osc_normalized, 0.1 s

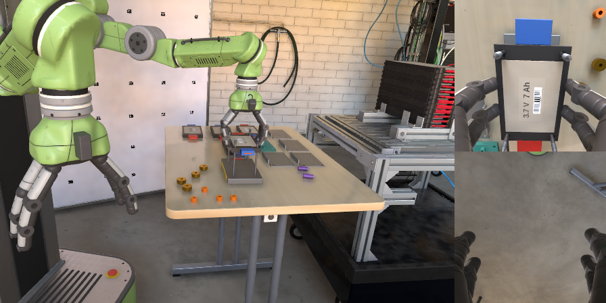R 411 -423 840, 0 0 -100, 61 79 0, 126, tips 18 -74 147, 18 74 147, -18 74 147, -18 -74 147. L 583 127 804, 1 0 -100, -96 -29 0, 74, tips 19 46 147, 18 -44 146, -18 -44 146, -18 46 147. Base. Camera 678 -811 1099, -14 93 -33, 98 17 5

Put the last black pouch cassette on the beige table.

[0.000, 0.000, 0.000, 0.000, 0.000, 0.000, -1.00, 0.000, 0.000, 0.000, 0.000, 0.000, 0.000, 0.000, 0.000, 0.000, 0.000, 0.000, 0.000, 0.001, -0.002, 0.108, 0.000, 0.000, 0.000, 0.06, 0.000, 0.000, 0.000, 0.000, 0.000, 0.000, 0.000, 0.000, 0.000, 0.000, 0.000, 0.000, 0.000, 0.000, 0.000]
